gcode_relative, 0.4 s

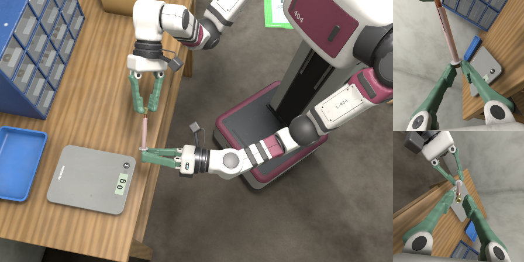R 560 -76 973, 49 59 -65, 84 -11 53, 20. L 614 5 892, 76 -64 0, -42 -49 -77, 11. Camera 683 283 1722, -23 -29 -93, -83 56 3

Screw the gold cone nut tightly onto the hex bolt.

T1 G91 G1 X0.3 Y0.4 Z-0.5 A-32.6 B-19.5 C39.3 S20.0
T2 G91 G1 X0.0 Y0.0 Z0.0 A0.0 B0.0 C0.0 S0.4
